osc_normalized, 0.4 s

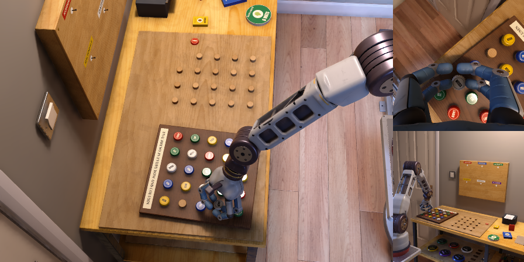R 903 263 69, 32 38 -87, 77 -64 0, 6, tips 18 -16 126, 18 5 125, -18 20 131, -18 -20 131. Base. Camera 821 720 1370, 11 -47 -88, -99 -11 -6

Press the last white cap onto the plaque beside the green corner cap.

[-0.004, 0.017, -0.050, 0.000, 0.000, 0.000, 0.91, 0.000, 0.000, 0.000, 0.000, 0.000, 0.000, 0.000, 0.000, 0.000, 0.000, 0.000, 0.000, 0.000, 0.000, 0.000]
